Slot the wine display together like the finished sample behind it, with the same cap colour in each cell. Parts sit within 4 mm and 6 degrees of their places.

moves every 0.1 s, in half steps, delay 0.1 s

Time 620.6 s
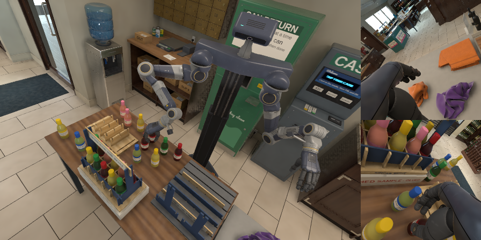C543 R491709420500600500401500487023t515528625i524565625m507566625r490540566l479539560e472631479 L662668350493597477529524592096t515512623i521394624m504394625r487393622l472396602e677685432

R590500445500482500500e526532406
R590500445500482500500e534530407
R590500445500484500500e542528408
R588498445500484500500e547522412
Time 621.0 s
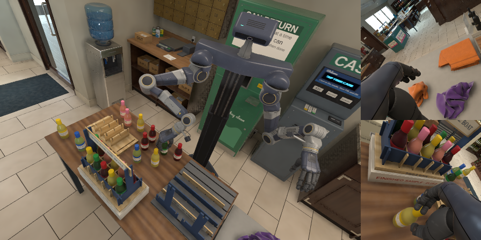C543 R512709407500600500404500473023t515528625i524565625m507566625r490540566l479539560e477638458 L662668350493597477529524592096t515512623i521394624m504394625r487393622l472396602e677685432

R588500445500484500500e553520417
R590500445498484498500e558516422
R588498445498484498500e564510426
R588498445500484500500e565508432
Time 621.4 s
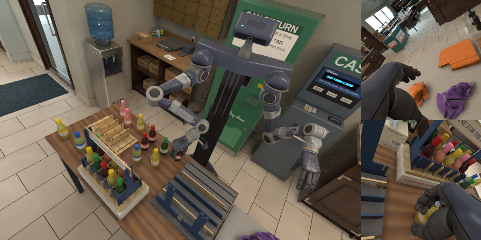C543 R532709394500600500408500462023t515528625i524565625m507566625r490540566l479539560e489642439 L662668350493597477529524592096t515512623i521394624m504394625r487393622l472396602e677685432

R588500445500484500500e571506437
R588502445498482500500e572502443
R588506445498480500500e574500449
R584516448498480500500e573502457
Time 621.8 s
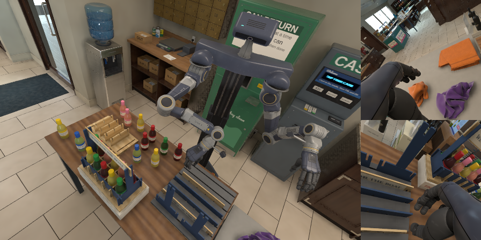C543 R549709383499600501412500452023t515528625i524565625m507566625r490540566l479539560e505643425 L662668350493597477529524592096t515512623i521394624m504394625r487393622l472396602e677685432

R575538453498476498500e565510471
R562562460498470498500e554518483
R541578474498470500500
R519582488498472500500
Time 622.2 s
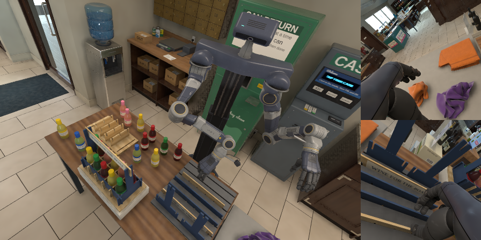C543 R569718370499600500424500435023t515528625i524565625m507566625r490540566l479539560e521645418 L663668350493597477529524592096t515512623i521394624m504394625r487393622l472396602e677685432

R504566496498478500500
R500546502498486498500
R498524504e500504502
R498506504500498500500e500496498
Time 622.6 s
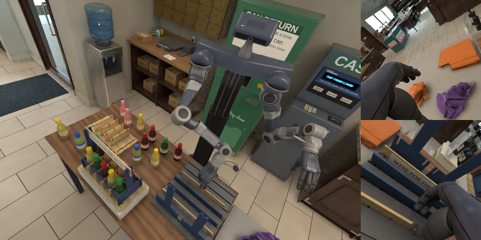C543 R572733368499600500436500423023t515528625i524565625m507566625r490540566l479539560e524651419 L662668350493597477529524592096t515512623i521394624m504394625r487393622l472396602e677685432

hold
hold
hold
hold
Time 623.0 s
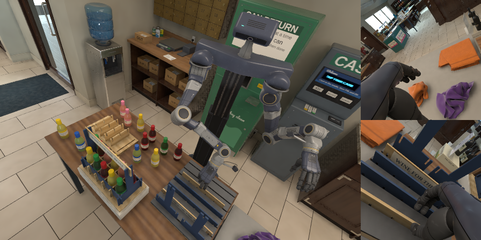C543 R572734368499600500437500423023t515528625i524565625m507566625r490540566l479539560e524651419 L663668350493597477529524592096t515512623i521394624m504394625r487393622l472396602e677685432

R496500504
R495500506
hold
hold
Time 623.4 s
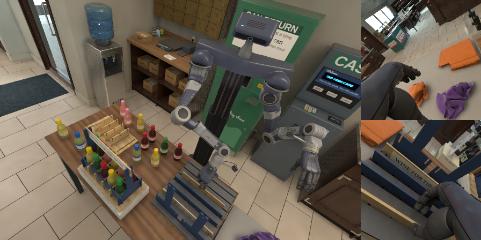C543 R572734368499600500437500423023t515528625i524565625m507566625r490540566l479539560e523651419 L662668350493597477529524592096t515512623i521394624m504394625r487393622l472396602e677685432

R498498502
hold
R498506502
R498522500
R498536500
R498544500
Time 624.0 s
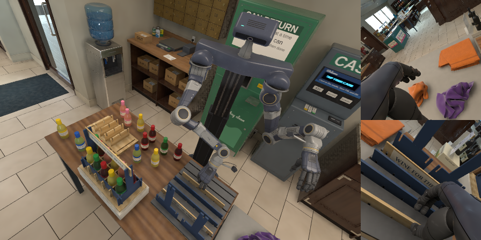C543 R571736368499600500437500423023t515528625i524565625m507566625r490540566l479539560e524652420 L662668350493597477529524592096t515512623i521394624m504394625r487393622l472396602e677685432

R500542502498500498500
R500534502e514512503
R500524504
hold
